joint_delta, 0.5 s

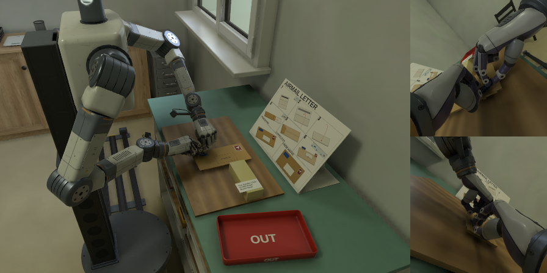R joints -33 12 -36 113 87 36 -90, 346 -70 45, 65 1 -76, 76 2 65, 5, tips 15 39 124, 24 59 126, 6 59 125, -10 42 56, -21 41 51. L joints 64 28 -115 97 -49 2 107, 391 -68 38, 3 -37 -93, -8 92 -37, 0, tips 21 -44 80, 17 -47 124, 7 -44 74, -10 -40 66, -23 -38 59. Torso joints 791. Base. Camera 58 -1005 854, 27 76 -60, 95 -32 2

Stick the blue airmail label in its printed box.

R499502498519569503437501t500499500i500501500m500500500r500500500l500500500 L497497499494499502499500t500500500i500500500m500500500r500500500l500500500 B500500500
